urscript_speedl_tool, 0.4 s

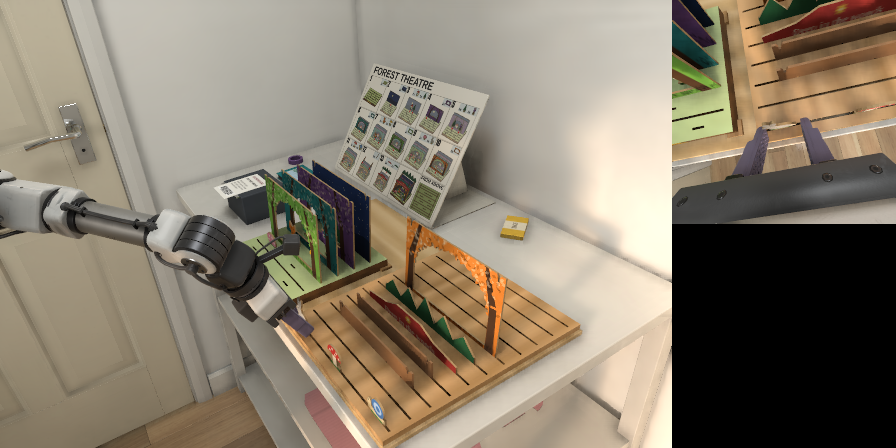R -112 549 643, 44 86 25, 51 0 -86, 43. Base. Camera 591, -5 50 86, 100 9 0

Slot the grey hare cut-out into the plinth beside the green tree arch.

speedl(in_tool([0.000, -0.002, 0.007, 0.00, 0.00, 0.00]), a=5)
rq_move(248)
set_base([0.000, 0.000, 0.000])
